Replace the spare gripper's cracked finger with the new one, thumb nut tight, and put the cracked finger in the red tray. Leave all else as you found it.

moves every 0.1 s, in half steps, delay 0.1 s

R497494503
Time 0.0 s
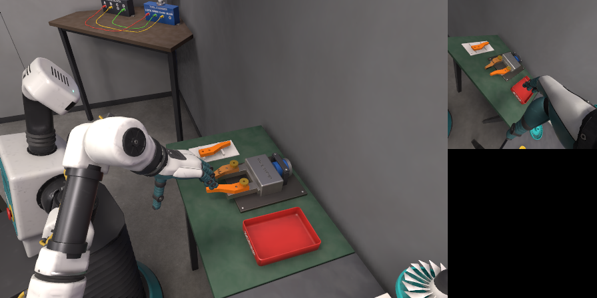C540 R476623362500600500579500562096t515488623i521606624m504606625r487607622l472604602e431630295

R497492503e509504500
R495484502e509498500
R496474500e512490499
R496464500501500498500e512480497
R495458502e515472496
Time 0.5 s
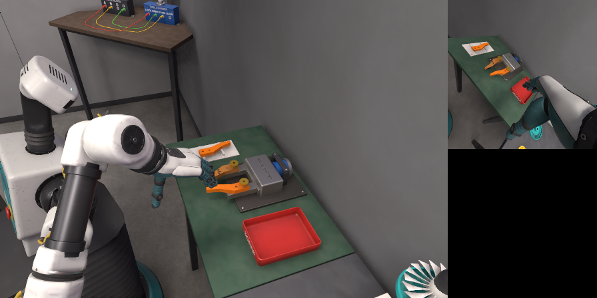C540 R476621362500600500578500562096t515488623i521606624m504606625r487607622l472604602e430628295

R495450502e501454494
R495442502e477432492
R497438503e461418493
R496444505e483436494
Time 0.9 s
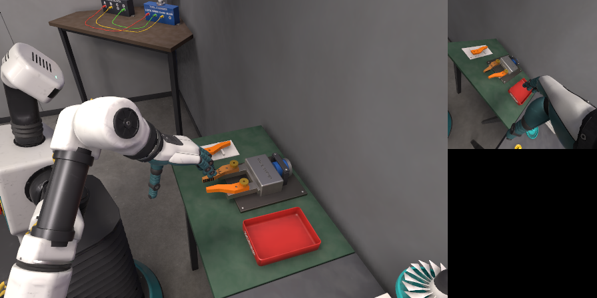C540 R475612361500600501578499562096t515488623i521606624m504606625r487607622l472604602e427617293

R497448505e501450494
R500452504e511460494
R501450503e505456494
R498450504e503454495
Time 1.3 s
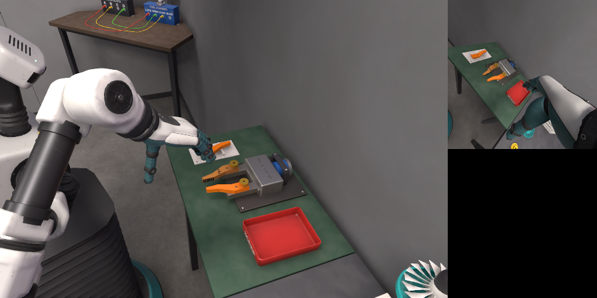C540 R475602361500600500578499562096t515488623i521606624m504606625r487607622l472604602e422603292

R497448505e495448496
R497450505e507456494
R497452505e510460493
R500452504e502454496
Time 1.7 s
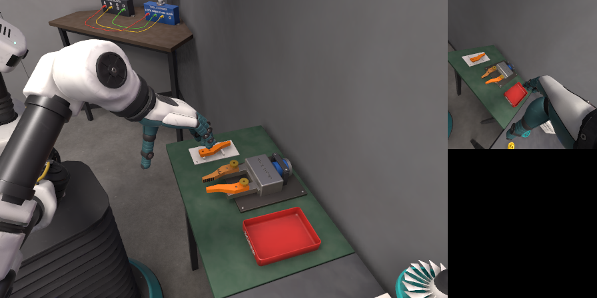C540 R475592361501600501578499562096t515488623i521606624m504606625r487607622l472604602e420591291

R502450505e497450497
R500450504e497450497
R499452506e500454496
R500454504e506460496
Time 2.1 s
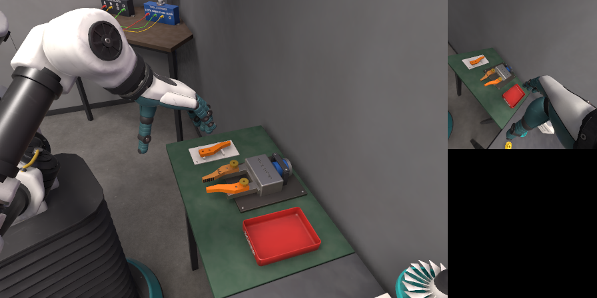C540 R475583361500600501578499562096t515488623i521606624m504606625r487607622l472604602e418579290

R500452504e503456497
R500454504e506458496
R499456506e509462495
R501456507e511462496
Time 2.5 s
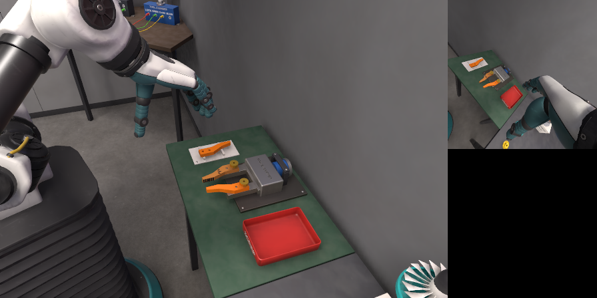C540 R475576361500600500578499562096t515488623i521606624m504606625r487607622l472604602e417568290

R501454507e505458498
R502454505e505458498
R500456504e508462497
R500458504e510466498
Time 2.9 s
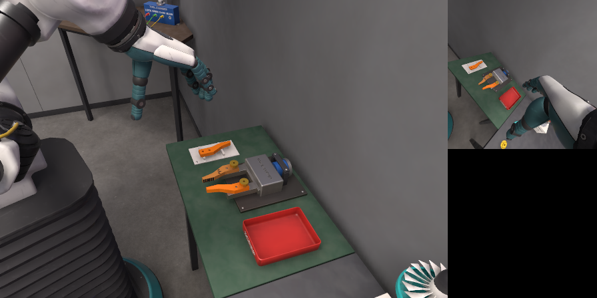C540 R475566362500600500578499562096t515488623i521606624m504606625r487607622l472604602e416558290

R501460507e511468496
R501460507e512468497
R501458507e512468497
R502456505e510464498
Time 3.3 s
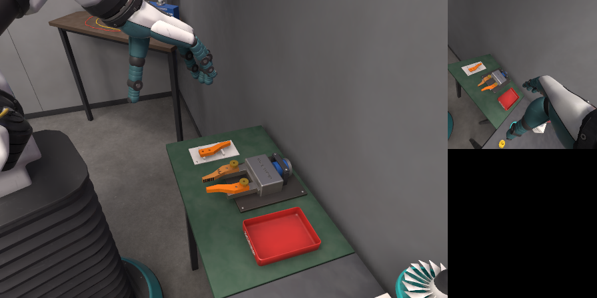C540 R475560362500600500578499562096t515488623i521606624m504606625r487607622l472604602e416550290

R500458504e512468499
R499466506499500502500e524484496
R499474506e540504494
R501482507e533510495
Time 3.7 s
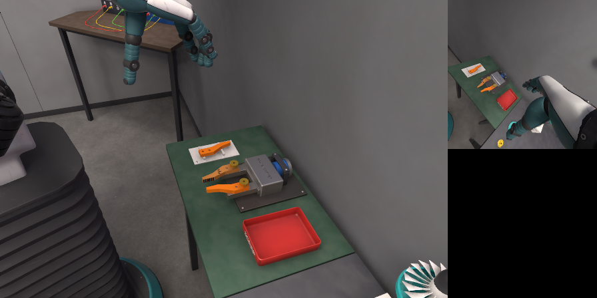C540 R475551362500600500578500562096t515488623i521606624m504606625r487607622l472604602e416542289

Re519510498
R502498505
hold
hold
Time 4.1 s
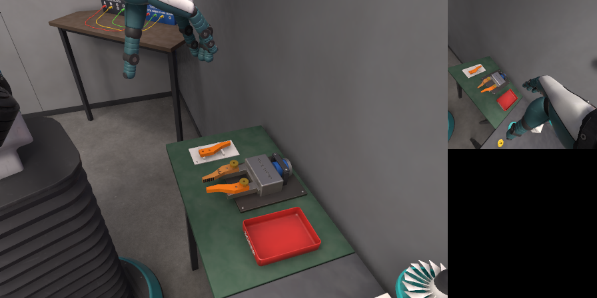C540 R476550362500600500578500562096t515488623i521606624m504606625r487607622l472604602e420543289

hold
B501502498
B503512491
B507527479
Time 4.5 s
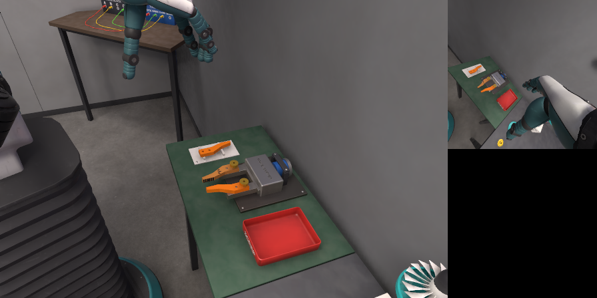C540 R475550362500600500579500562096t515488623i521606624m504606625r487607622l472604602e420543289

B511542468
B515551461
B516555458
R503488512 B515552460
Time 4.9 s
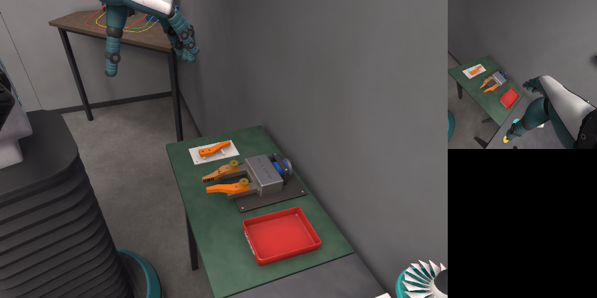C540 R466551366500600500583500555096t515488623i521606624m504606625r487607622l472604602e403540299

B512542467
B508528478
R512500483
hold
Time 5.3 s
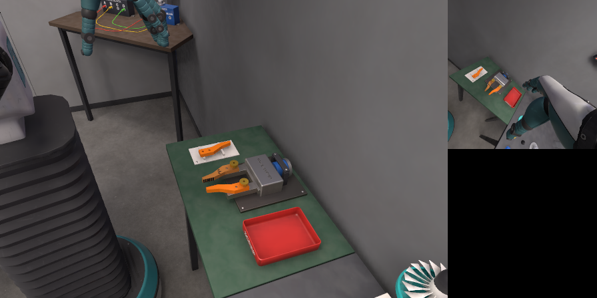C540 R456549377500600500588500548096t515488623i521606624m504606625r487607622l472604602e390544312

R501502487500500500500
hold
hold
hold
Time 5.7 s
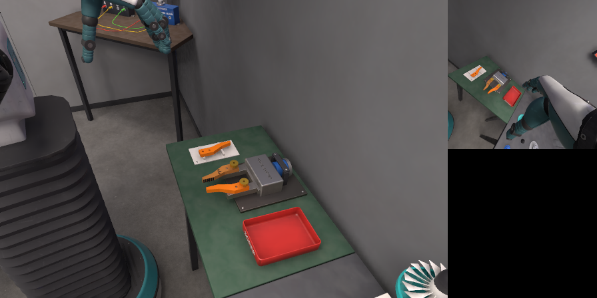C540 R457550373500600501588500547096t515488623i521606624m504606625r487607622l472604602e390544312

hold
hold
hold
hold
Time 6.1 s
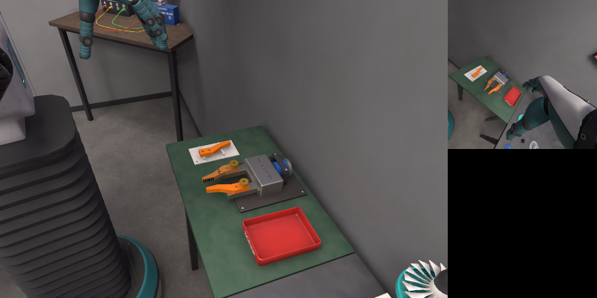C540 R456550375500600500588500547096t515488623i521606624m504606625r487607622l472604602e388543313

hold
hold
R502496510
R507496508
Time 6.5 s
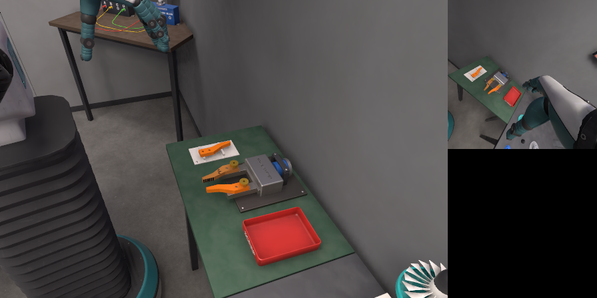C540 R457550374500600500588500547096t515488623i521606624m504606625r487607622l472604602e388543313

R515496505501498498500
R522498504502496496500
R529500504501496494500
R532500506501498494500
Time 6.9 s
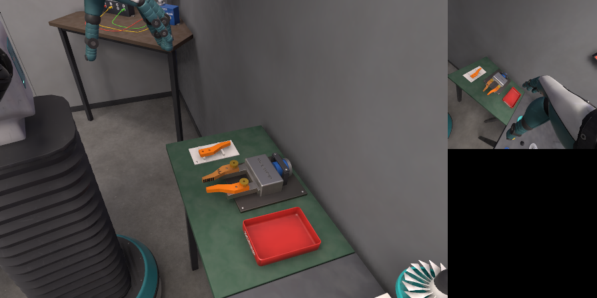C540 R459550375501600501588499548096t515488623i521606624m504606625r487607622l472604602e392545312

R536502508501498494500
R542504510501496494500
R546506510503496493500
R550506510503496493500
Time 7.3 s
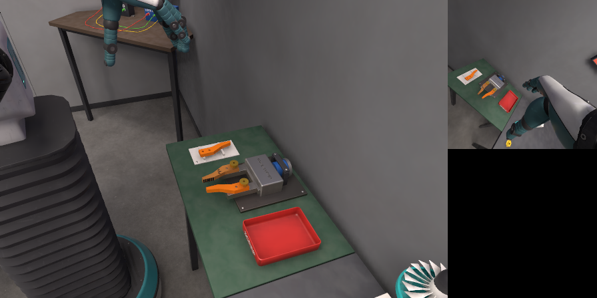C540 R466552375506600501586494550096t515488623i521606624m504606625r487607622l472604602e399550312

R557510511503496493500
R559514511502498492500
R561518517504498491500e576576522
R564522518506498492500e582586529
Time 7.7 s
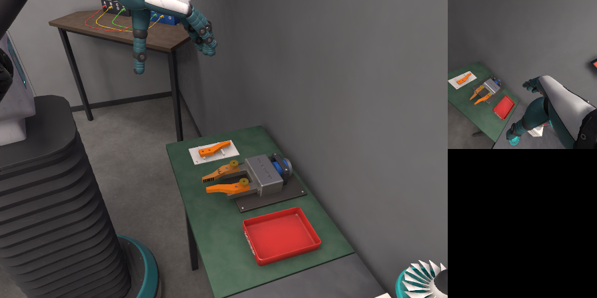C540 R477555376511599504585489552096t515488623i521606624m504606625r487607622l472604602e408557314

R568528520506500492500e573580533
R567534522505500494500e560570536
R565538526505502494500e558572542
R564542529504502495500e553572547
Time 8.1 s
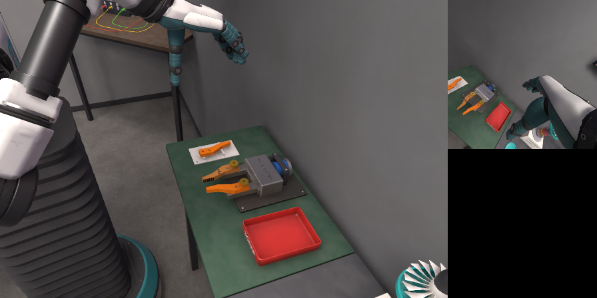C540 R491561379516598509584482552096t515488623i521606624m504606625r487607622l472604602e423574320

R562548533504504495500e547572550
R559554534503504497500e543574555
R556560537505504498500e537572559
R552564541504506500500e532574565
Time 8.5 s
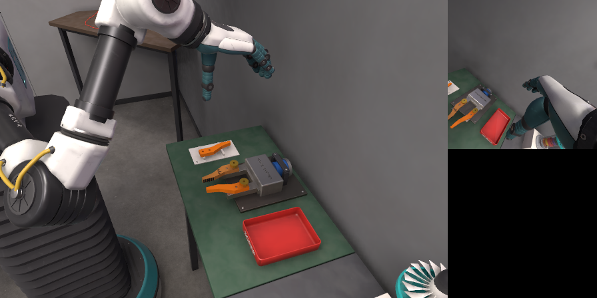C540 R502570384518598512584478550096t515488623i521606624m504606625r487607622l472604602e434589332

R545568545504506502500e526574569
R537570548503506503500
R532574550501506503500
R524576553500508504500
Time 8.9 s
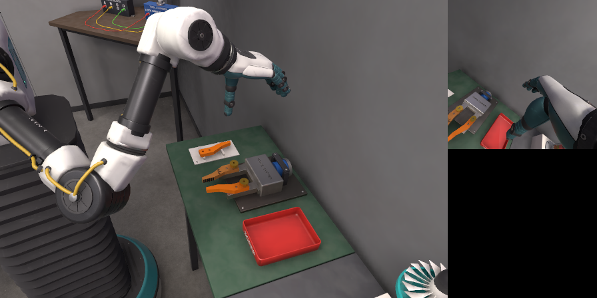C540 R513584392518597515586477546096t515488623i521606624m504606625r487607622l472604602e441605347

R519576555499508506500
R511576558499506506500
R506574560498506508500
R498572556497506507500
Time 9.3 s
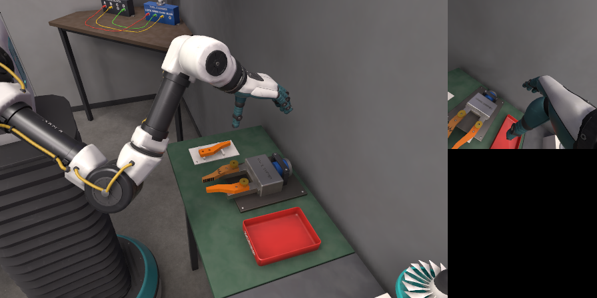C540 R518602404514598515589481541096t515488623i521606624m504606625r487607622l472604602e442619364

R495570555495508506500
R490570550493508506500
R484566550493506506500
R481560546493506506500
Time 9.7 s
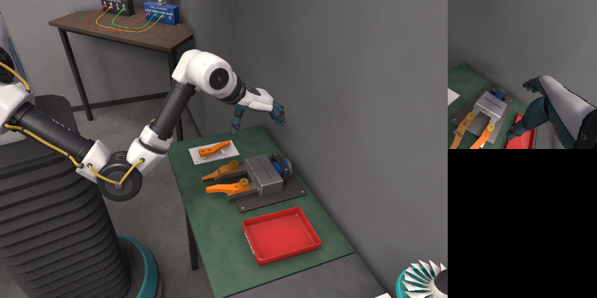C540 R518618415509599511592487537096t515488623i521606624m504606625r487607622l472604602e438629381

R477554545493506506500
R476548542493504506500
R475542539493504506500
R475536535493504506500
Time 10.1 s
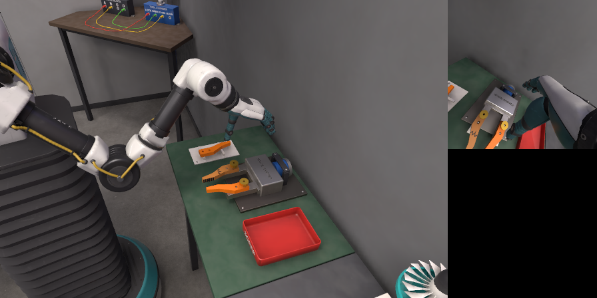C540 R515629423506600507594492534096t515488623i521606624m504606625r487607622l472604602e432635394

R474532532496502505500
R476528529496502505500
R478520523494502504500
R483514518
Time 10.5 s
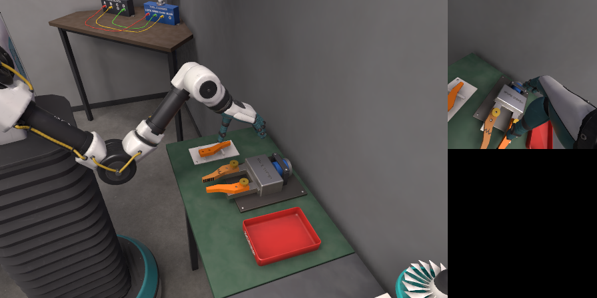C540 R510637430502600503595497532096t515488623i521606624m504606625r487607622l472604602e426639403

R486510516497500503500
R489506510
R493502506
hold
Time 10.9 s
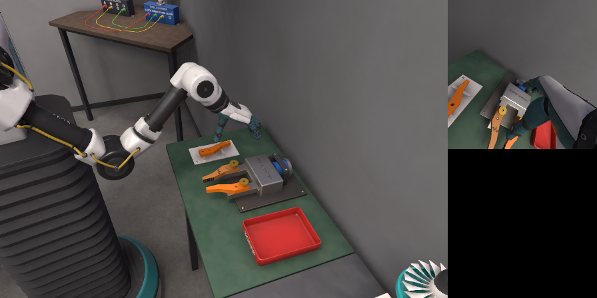C540 R507640433500600500595500531096t515488623i521606624m504606625r487607622l472604602e424639407

hold
hold
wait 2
R495492502
hold
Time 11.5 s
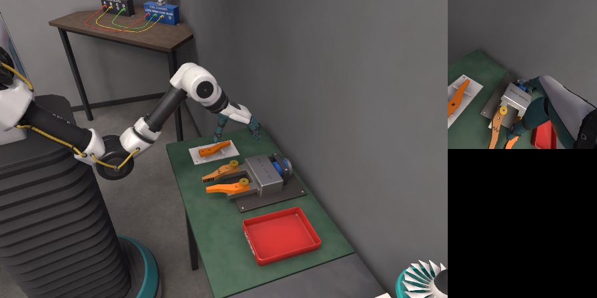C540 R507641434500600500595500531096t515488623i521606624m504606625r487607622l472604602e423640407

R495494502
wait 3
Rr500499500
Ri501500500m501500500r500482501l500495503
Ri502500500r501452490l503467506
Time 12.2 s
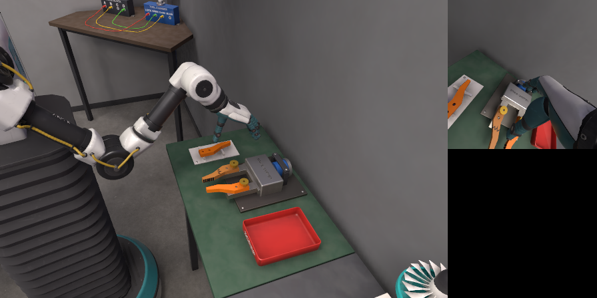C540 R506640434500600500595500531096t515488623i521606624m504606625r487605622l472604602e423640408

Ri502500500m502500500r502439461l507440489
Rr502458450l507444459
Rl502473455
Rr501498482l501496474
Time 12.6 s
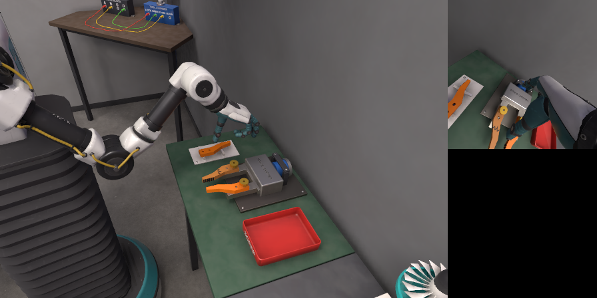C540 R506640434500600500595500531096t515488623i523606624m506606625r489541578l479538578e423640408

Rl500501491
R497496501500502500500t500504501i500494501m500495500r500500495l501500496
R497500501500512500500t500512501i500485501m500488500
R497506503500524500500t500512501i501486501m500488500
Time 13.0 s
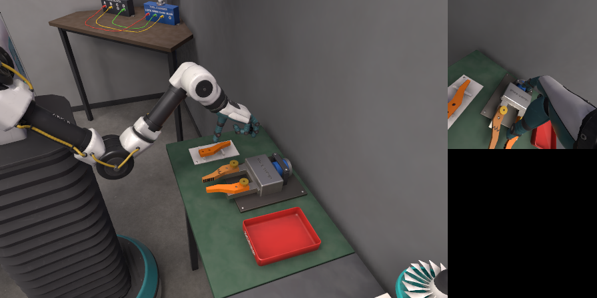C540 R506640434500600500595500530096t515490624i523601625m506603625r490540567l479539561e423640408

R497514503500544500500t500513500i501489500m500488500
R497520503498562499500t500512500i500489500m500488500
R497524503498574499500t500513500i500489500m500488500
R498526504498576499500t500513500i500489500m500488500
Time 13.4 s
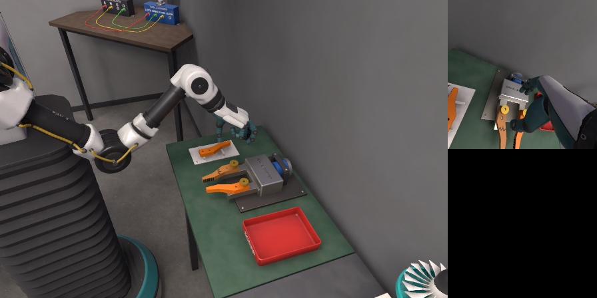C540 R506644434500600500600500496062t515508624i524584626m506586625r490540566l479539560e420640414

R499526502498576499500t500511500i500495500m500488500
R497526501498576499500t500508500i500494500m500495500
R497524501499576497500t500502500m500496500
R497526501499576497500t500501500
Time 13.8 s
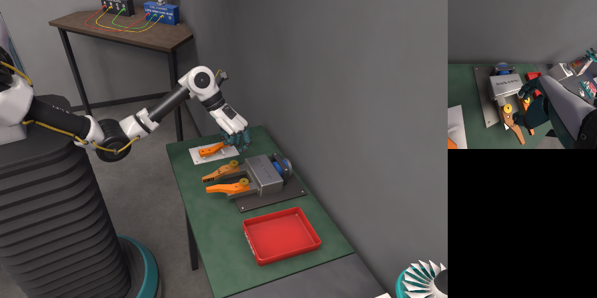C540 R507650434500600500584500446039t515520624i524574626m506575625r490540566l479539560e418637423

R499524502500576500500t501515497i499492498m500490498r500500498l500500498
R499524502500574500500t500506499i500496499m500497499r500500499l500500499
R499524502500576500500t500498500i500502500m500502500r500500501
R497524501500572500500l500500501
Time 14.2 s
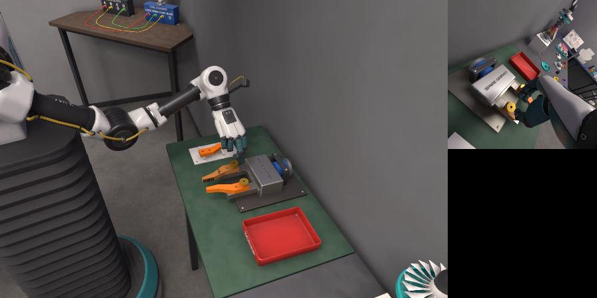C540 R507656434500600500545500410025t516528623i523568625m506569624r490540565l479539559e423631427

R497518501500560500500r500500501
R496512500500542500500
R496504500500522500500
hold
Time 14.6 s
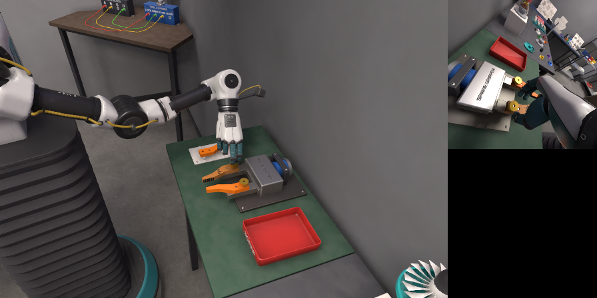C540 R507660434500600500508500400036t515522624i524572625m506573625r490540566l479539560e430622429

hold
hold
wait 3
R500506500
R500516500
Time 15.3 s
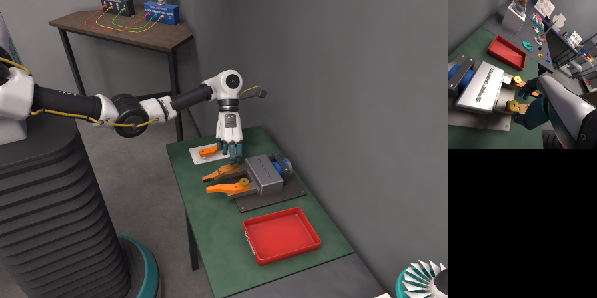C540 R507661434500600500507500400036t515522624i524572625m506573625r490540566l479539560e431621430

R500524500
R498526499
R498522499501500498500
R497518501
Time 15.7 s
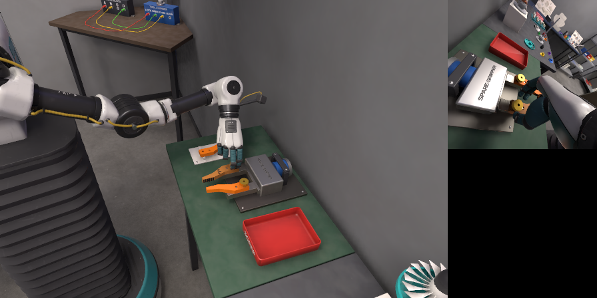C540 R507666434500600500507500400036t515522624i524572625m506573625r490540566l479539560e431621429

R497508501
hold
hold
Rt500505500i500496500m500496500
hold
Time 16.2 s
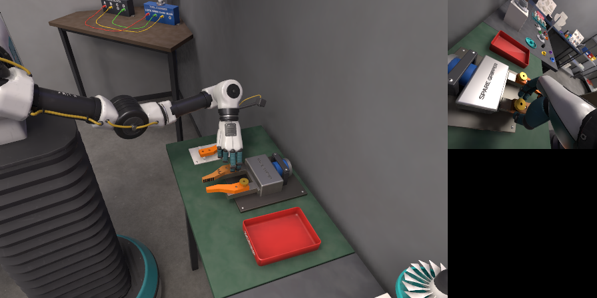C540 R507668434500600500507500400036t515522624i524572625m506573625r490540566l479539560e431621429

Ri500496500m500496500
Rt500503500i500496500m500496500
Rt500503500i500496500m500496500
Ri500496500m500496500
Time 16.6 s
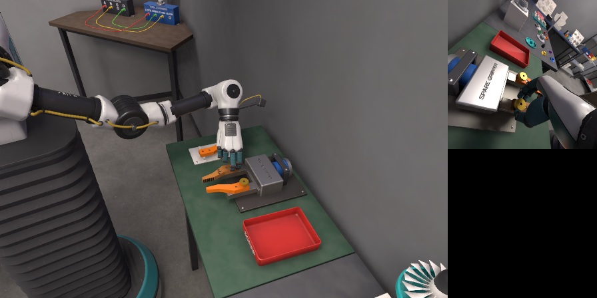C540 R507668434500600500507500400026t515527624i524567625m506568625r490540566l479539560e431621429

Rt499498500i500498500m500501500
Rt500510497i499495498m500495498r500500499l500500499
Rt502523493i498490497m500490496r500500497l501500497
Rt503526491i498487496m500487495
Rr500500497l501501497
R497496501500490500500t503525491i498486496m499487495r500500497l501501497
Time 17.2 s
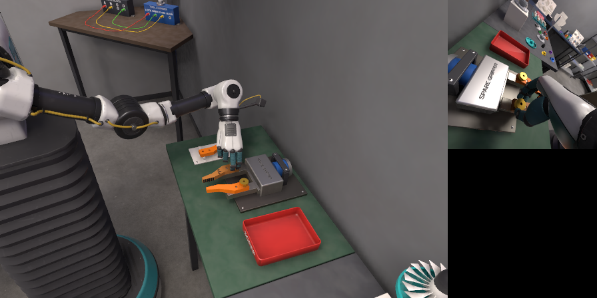C540 R507668434500600500507500400020t515530624i523564625m506565625r490540563l479539557e431621429

R497496501500480500500t503526490i498486495r500500497
R497496501500466500500t502527490m499487495r500500497l500500498
R497496501500454500500t502527489i498485495r500501497l500500498
R497496501500438500500t502528489m500487495l500500498
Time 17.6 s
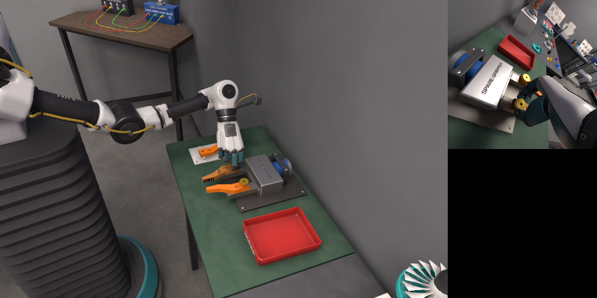C540 R507668434500600500524500403019t516530624i523564625m505564625r490540560l479540554e428625428

R497496501500422500500t502529488m500486494r500501498l500501498
R497496501501404498500i498485495r500501498
R498498499501390498500
R498496499500384500500
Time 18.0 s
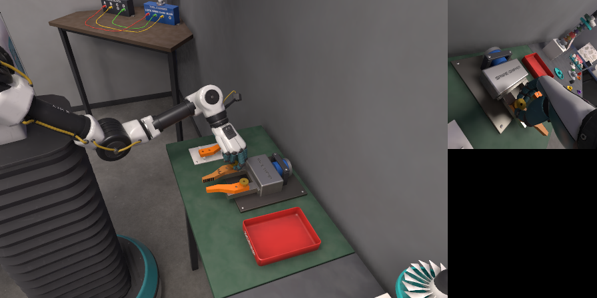C540 R507668434500600501574501432019t515530624i523564625m505564625r490541557l479541552e418637423

R500496500498382499500r499501499l500501499
R500498500500382500500
R500496500501382498500
R500498500500382500500
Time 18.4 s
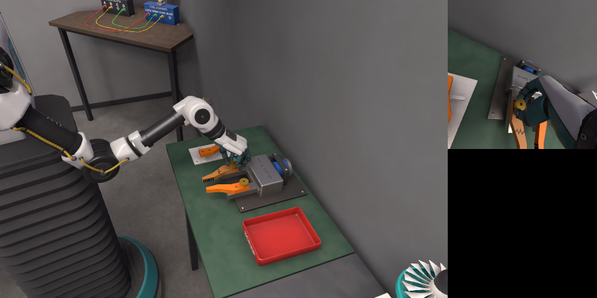C540 R507668434500600500600500498019t515530624i523563625m505564625r490542556l478542551e411646411

R500498500500380500500
R500496500502380501500
R501496503501380503500
R501498503501382503500
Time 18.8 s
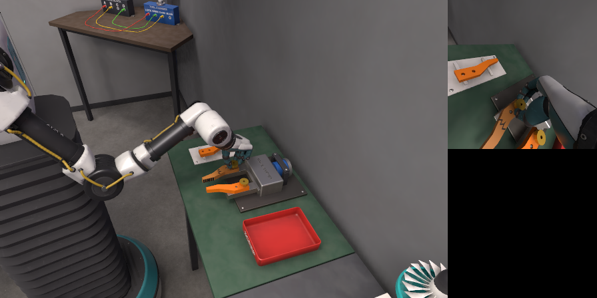C540 R507668434501600499568500573019t516530624i523563625m505563625r490542556l478542551e420644394

R499496502501384503500
R499496502501392503500
R499496502501402503500
R499496502501414503500t500530488m500488495r500501500
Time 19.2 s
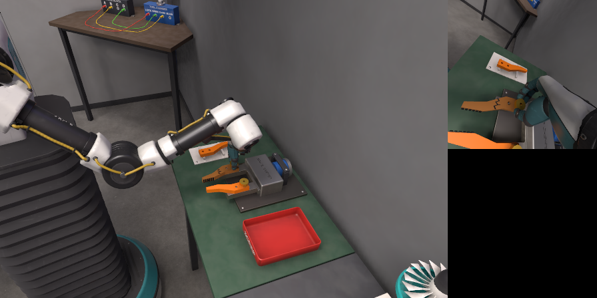C540 R507668434501600499487501599019t517530624i524564625m505563624r490542556l478542551e435632393

R499496502501430503500
R499496502499444502500
R497496503499454502500
R497496503499470502500
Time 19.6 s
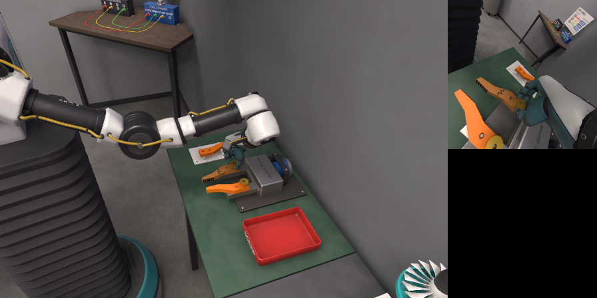C540 R508668434501600500443501582019t517530624i524564625m505563625r490543556l478542551e446616403

hold
hold
R495496502500500500500t498529488
hold
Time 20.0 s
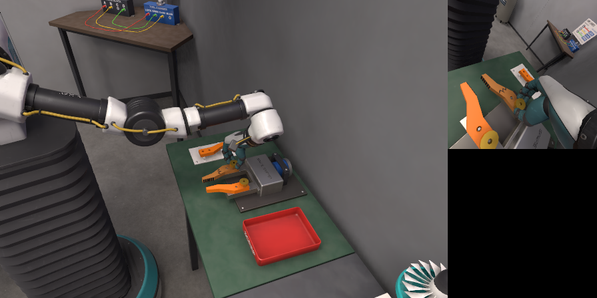C540 R508668434500600500436500577019t517530624i524564625m505563625r490543556l478542551e449609406

R497496503
hold
hold
R497496503499502502500t499522492i498488496m500490496
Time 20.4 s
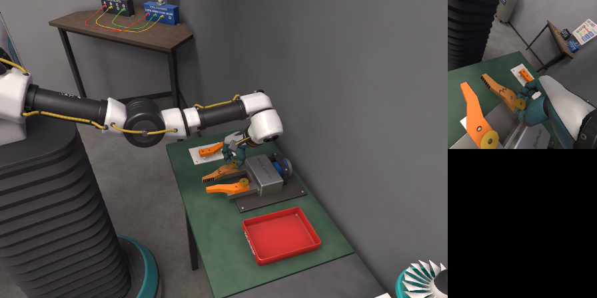C540 R507668434501600500436500577019t516530624i524564625m505563625r490543556l478542551e449609406

R497496503499508502500t499508498i499496499m500497499
R498496504500528500500t500499500i500501500m500501500
R497496503500546500500t500497500i500503500m500503500
R496496500499556502500t499496500i500505500m500505500
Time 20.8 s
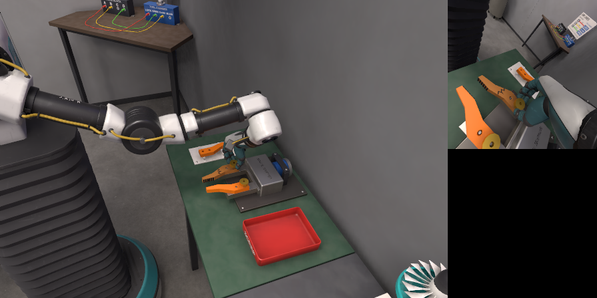C540 R508668434501600500446500584022t516528624i524566626m505564625r490543556l478542551e447614404

R496498500499570502500t499494500i500505500m500506500r500498503l500498504
R494498499499584502500t499495500i500503500m501504500r500498506l500499503
R494498499500596500500t499498500r500500505l501498506
R496496500500606500500r500500503l501499504
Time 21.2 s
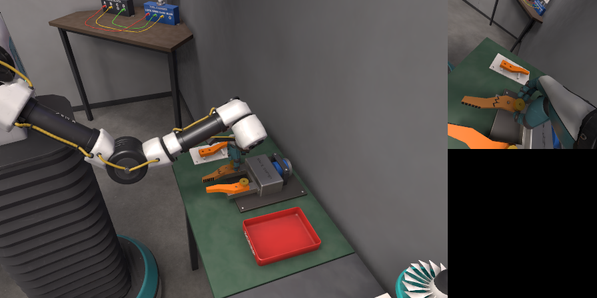C540 R508668434500600499495501600034t515522624i524571625m506570625r490541560l478540554e437630394

R497496503501612498500t500501500r500500502l500500503
R497496503501614498500r500500502l500500502
R497496503500616500500r500500502
R497498503500616500500r500500502
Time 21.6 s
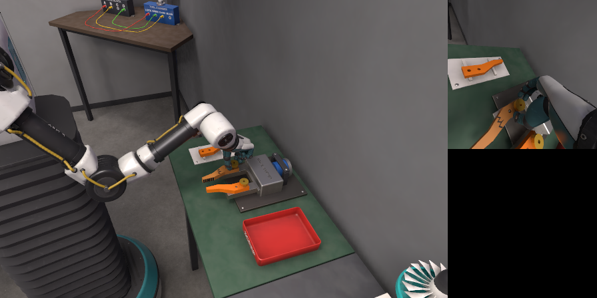C540 R507668434500600500567500574033t515523624i524571625m506571625r490541564l478539558e422643392

R498498504498616499500l501500501
R497498501498618499500r500499501
R499496502497620501500r500499501
R497498503497622501500
